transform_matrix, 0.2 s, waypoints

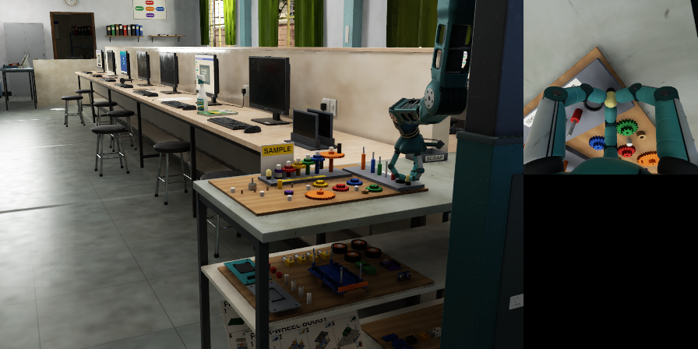R 389 -132 810, -1 0 -100, -43 90 0, 16, tips 0 -16 137, 14 8 136, -14 8 137. Base. Camera -960 968 1241, 89 -38 -24, -40 -92 0
matrix: -0.901 -0.434 -0.009 0.389 -0.434 0.901 0.000 -0.132 0.008 0.004 -1.000 0.810; gripper: 0.016; thumb: 0.000 -0.016 0.137; index: 0.014 0.008 0.136; middle: -0.014 0.008 0.137
base: 0.000 0.000 0.000

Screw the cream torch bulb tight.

matrix: -0.859 -0.511 0.003 0.390 -0.511 0.859 -0.002 -0.132 -0.001 -0.004 -1.000 0.810; gripper: 0.000; thumb: 0.000 -0.014 0.135; index: 0.011 0.006 0.134; middle: -0.011 0.006 0.134
